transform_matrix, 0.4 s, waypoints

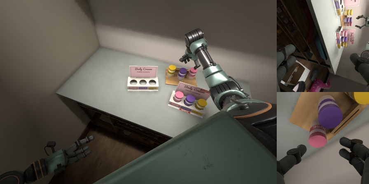R 508 -626 932, 4 -40 -91, 100 4 3, 59, tips 0 -39 146, 12 38 146, -12 38 146. L 314 107 919, 18 -87 -47, 4 -47 88, 100, tips 0 59 145, 12 -58 147, -12 -58 147. Base. Camera 118 -34 1464, 52 -26 -81, -45 -89 0
right matrix: -0.026 0.999 0.045 0.508 0.914 0.042 -0.404 -0.626 -0.405 0.031 -0.914 0.932; gripper: 0.059; thumb: 0.000 -0.039 0.146; index: 0.012 0.038 0.146; middle: -0.012 0.038 0.146
left matrix: 0.982 0.037 0.183 0.314 0.178 -0.469 -0.865 0.107 0.054 0.883 -0.467 0.919; gripper: 0.100; thumb: 0.000 0.059 0.145; index: 0.012 -0.058 0.147; middle: -0.012 -0.058 0.147
base: 0.000 0.000 0.000

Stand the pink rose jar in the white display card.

right matrix: -0.079 0.996 0.046 0.497 0.865 0.091 -0.493 -0.657 -0.495 0.001 -0.869 0.918; gripper: 0.060; thumb: 0.000 -0.039 0.145
left matrix: 0.982 0.037 0.183 0.314 0.179 -0.468 -0.865 0.107 0.054 0.883 -0.467 0.919; thumb: 0.000 0.059 0.146
